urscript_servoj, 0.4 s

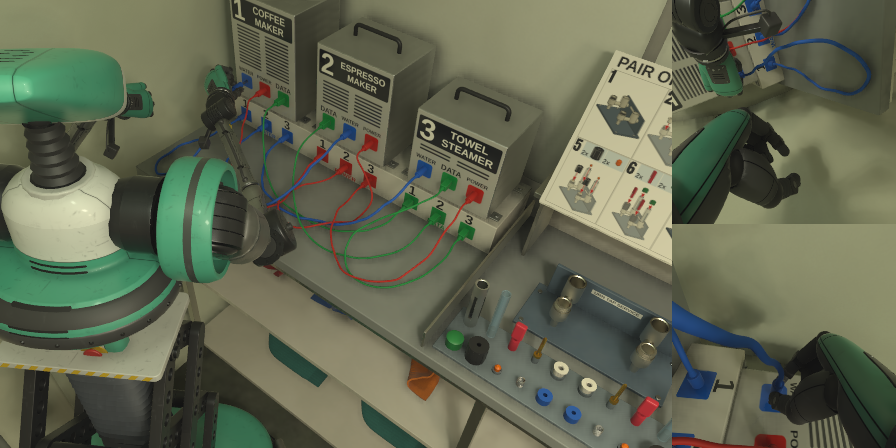R joints 39 12 -31 88 -12 -37 -27, 704 -101 144, 83 -41 -38, 53 80 27, 3, tips 16 34 125, 16 59 126, 7 45 63, -10 43 56, -22 42 51. L joints 35 13 -34 125 -4 -97 -47, 512 112 180, 61 61 -51, -56 79 27, 13, tips 15 -27 124, 16 -66 125, 7 -44 74, -10 -40 66, -21 -39 60. Torso joints 290. Base. Camera -602 -442 983, 71 3 -71, 9 -100 4
servoj([0.6779, 0.2041, -0.5331, 1.5345, -0.2022, -0.6528, -0.4657]) # right
rq_move(247) # right
set_thumb([0.016, 0.034, 0.125]) # right
set_index([0.016, 0.059, 0.126]) # right
set_middle([0.007, 0.045, 0.063]) # right
set_ring([-0.010, 0.043, 0.056]) # right
set_little([-0.022, 0.042, 0.051]) # right
servoj([0.6125, 0.2317, -0.5981, 2.1773, -0.0742, -1.6975, -0.8250]) # left
rq_move(221) # left
set_thumb([0.015, -0.027, 0.124]) # left
set_index([0.016, -0.066, 0.125]) # left
set_middle([0.007, -0.044, 0.074]) # left
set_ring([-0.010, -0.040, 0.066]) # left
set_little([-0.021, -0.039, 0.060]) # left
set_torso([0.290])
set_base([0.000, 0.000, 0.0000])

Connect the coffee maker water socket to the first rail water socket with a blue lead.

servoj([0.7251, 0.2642, -0.5518, 1.4970, -0.0473, -0.6177, -0.5112]) # right
rq_move(254) # right
set_thumb([0.017, 0.051, 0.119]) # right
set_index([0.018, 0.045, 0.121]) # right
set_ring([-0.011, 0.044, 0.055]) # right
set_little([-0.022, 0.042, 0.050]) # right
servoj([0.6144, 0.2300, -0.5994, 2.1721, -0.0747, -1.6959, -0.8249]) # left
rq_move(220) # left
set_index([0.015, -0.066, 0.125]) # left
set_middle([0.007, -0.044, 0.075]) # left
set_ring([-0.010, -0.040, 0.065]) # left
set_base([0.000, 0.000, 0.0005])
